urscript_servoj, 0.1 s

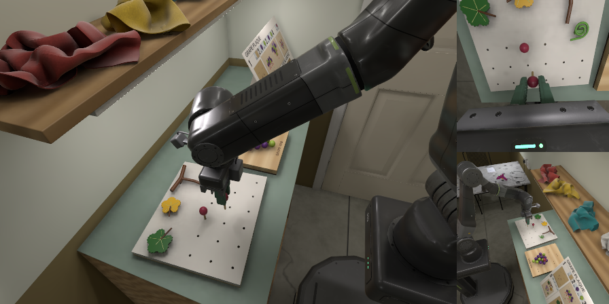R joints -19 32 90 0 57 15, 521 92 122, 1 0 -100, 8 -100 0, 20. Torso joints 472. Base. Camera 356 394 583, 31 -66 -69, -93 -37 -6
servoj([-0.3334, 0.5623, 1.5793, 0.0011, 0.9934, 0.2562])
rq_move(209)
set_torso([0.472])
set_base([0.000, 0.000, 0.0000])

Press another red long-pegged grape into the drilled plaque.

servoj([-0.2317, 0.5263, 1.5933, 0.0008, 1.0164, 0.1634])
rq_move(255)
set_base([0.000, 0.000, -0.0001])
